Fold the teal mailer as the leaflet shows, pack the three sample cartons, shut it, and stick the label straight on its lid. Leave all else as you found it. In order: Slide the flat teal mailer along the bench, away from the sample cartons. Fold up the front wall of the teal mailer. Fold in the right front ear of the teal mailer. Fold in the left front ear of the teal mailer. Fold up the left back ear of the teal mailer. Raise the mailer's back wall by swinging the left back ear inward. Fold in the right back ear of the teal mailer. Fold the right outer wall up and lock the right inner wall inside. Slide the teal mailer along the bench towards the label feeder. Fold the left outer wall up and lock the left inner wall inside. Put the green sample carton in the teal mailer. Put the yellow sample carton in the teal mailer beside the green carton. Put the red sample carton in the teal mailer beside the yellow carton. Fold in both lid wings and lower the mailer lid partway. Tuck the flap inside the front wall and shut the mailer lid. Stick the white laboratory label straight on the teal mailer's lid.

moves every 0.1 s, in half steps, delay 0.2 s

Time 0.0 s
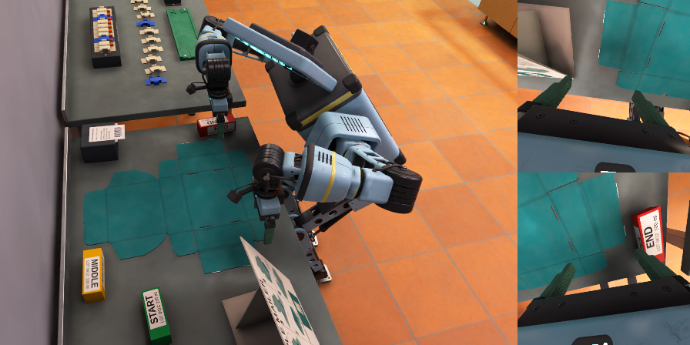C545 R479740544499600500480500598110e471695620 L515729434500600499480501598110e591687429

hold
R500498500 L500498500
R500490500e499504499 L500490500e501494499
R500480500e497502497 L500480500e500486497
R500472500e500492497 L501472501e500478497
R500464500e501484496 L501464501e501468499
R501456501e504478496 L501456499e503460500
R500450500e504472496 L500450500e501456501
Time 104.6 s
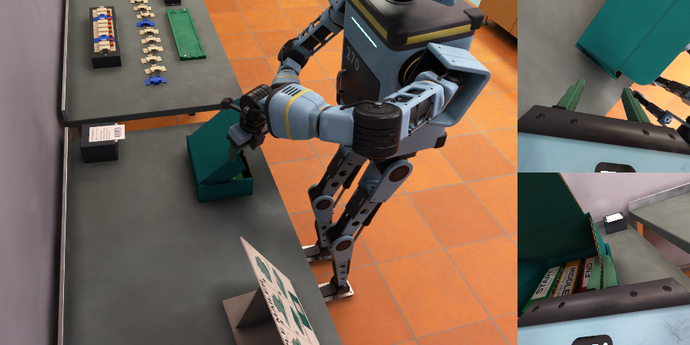C545 R482742545404517478478503598003e547721633 L498712484489597520578496562067e563640429

L480506584492534477500e432516615
L482512590492530480506e441520622
L481514591492528480500e449528634
L486510573494522484500
L494506535498512491500
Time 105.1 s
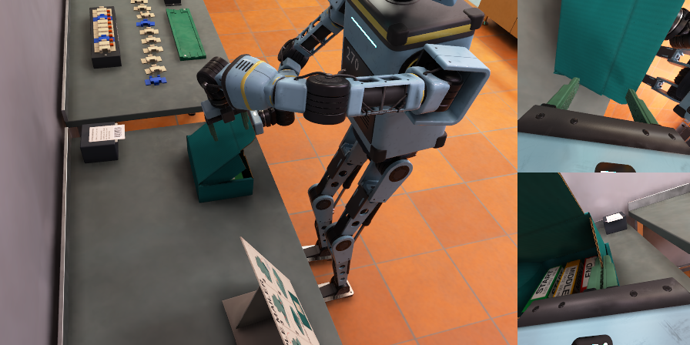C545 R482742545404517478478503598003e547721633 L491711505522597512592475532085e543644458

L498500504500502500500
hold
hold
hold
L517520504500498503500
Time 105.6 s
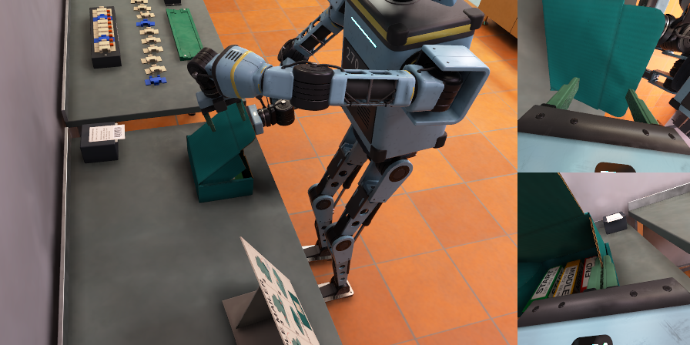C545 R482742545404518478478503598003e546722633 L489712514530595507592469523085e539648473

L535540506498498507500
L534548504498498510500
L521546502498500513500
L507550502497500514500e503506486
L496552498495500518493e502504493
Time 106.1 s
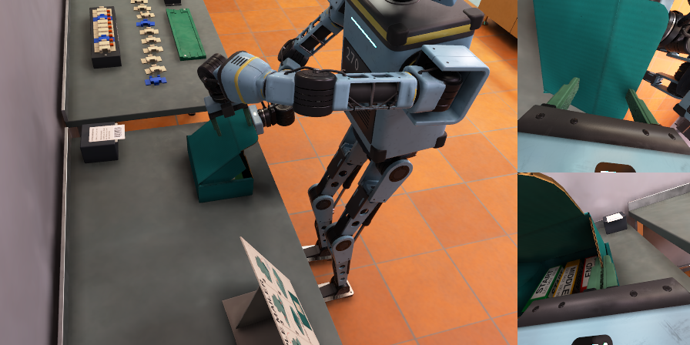C545 R483742545404517478478503598003e547722633 L494718515525596507593474524085e540649467

L486544494492500532500e505490487
L479532492487500548485
L479526492487500550500
L483522494488500546492
L485516495491502538500
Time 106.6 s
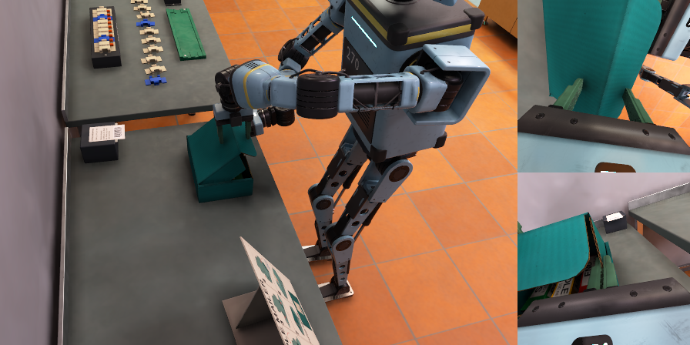C545 R483742545404518478478503598003e547721633 L493728515501600500597499525067e541646463

R499500501500500497512 L487512495492502529496
R503500506501498499500 L489508494496500517500
R514496509504496499500 L493506498498500507496
R543490515
R576486520500498500500 L499506499499500501490
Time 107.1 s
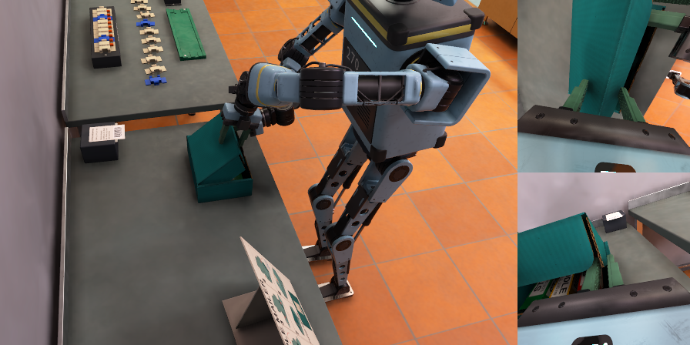C545 R483743546404518478478502597015e547721634 L490731514471595493592530524056e542641462

R592484524e535508533 L501512499498500507500e498498507
R590482521e533506527 L508520500495500515500e497496511
R556490514 L514534501492500527500e492514512
L518546502490500536500e491546505
L515550502490500539500e491562508
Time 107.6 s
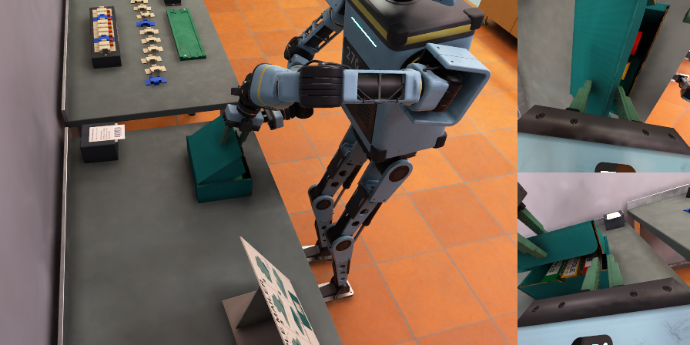C545 R502738551405519476476501597015e554722642 L490733514464593491590537523044e542641463

R490496498503500500503 L511540503493500534505e495560507
R462480503524494502500 L514522503500500503500
R427464510547488503500 L517506504507500466508
R405466512556484505503e429444517 L515496502511500449500
R398480513558484507506e429440514 L517494504512500448506
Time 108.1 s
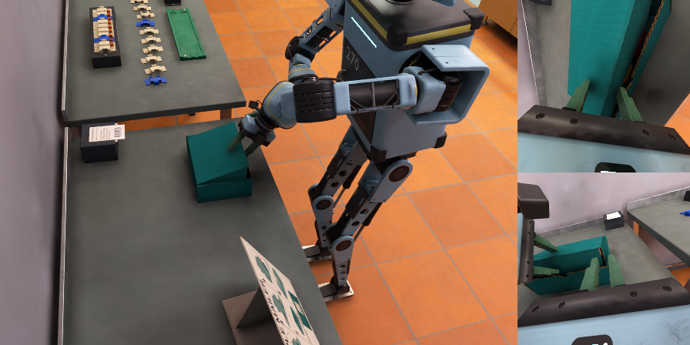C545 R499735553405520476473489596018e549719643 L495743515446583486580556521054e541651463

R393490514558484507500e436440510 L521492505512500448500
R393494517556484505500e444442508 L521492508513500450520
R395496518559484505500e448442502 L525502510512500459500
R396500520559484505505e451444497 L528514507508500473511
R397498518556484505500e455448492 L524524505505500482500
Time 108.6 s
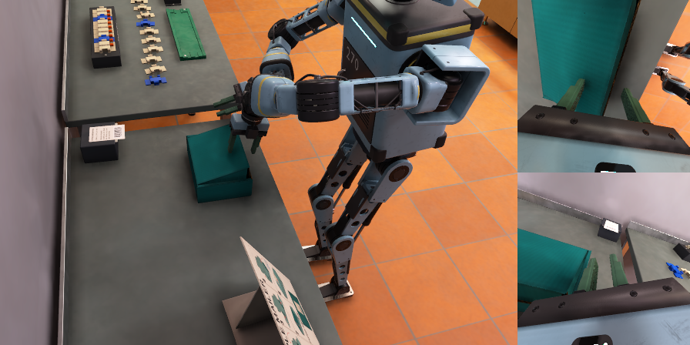C545 R473731556407527475464445575024e535706645 L500741516485599496596516525075e542649461

R396498520556484505503e457448485 L517530504502500485500
R399498520556484505500e460450480 L510528502502500487500
R396492523558484507503e460448474 L504524502503500489500
R397490524559484505500e462448470 L503520500
R406486524554486505500e466452469 L501508499500494497490
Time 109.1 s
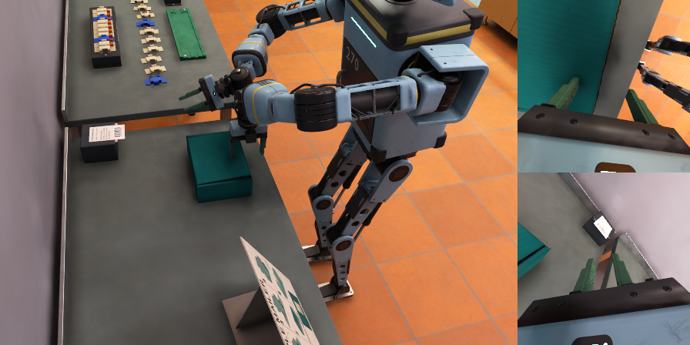C545 R445730561408534478461413530032e523692642 L504746518502600501597497525086e541656461

R441488516532490503500 L501484486500472503500
R481496506511496500500 L500462470501446507480
L497450459502432509500
L499456455502430509491
L499462449502432509500e525460453
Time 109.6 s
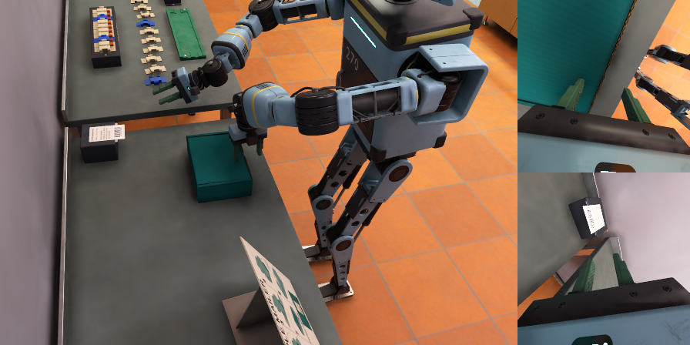C545 R425728565409537482463407493035e516682636 L504745515502600503590497544065e543655458

L501464448502432509491e526460454
L501466445502430509500e529464454
L502470443501432507490
L501470442501432507500
L504472442502430509492
